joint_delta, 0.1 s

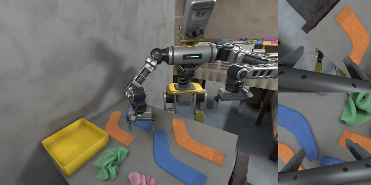R joints 36 38 -21 94 48 -115 21, 461 -315 139, 0 0 -100, 0 -100 0, 110. L joints 78 41 -79 116 -97 96 -106, 382 131 194, 0 0 -100, 0 -100 0, 110. Torso joints 447. Base. Camera 1005 -234 637, -88 -12 -45, -10 99 -8

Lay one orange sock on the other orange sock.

R500500501500500501499500 L500498500499500500501500 B500500478
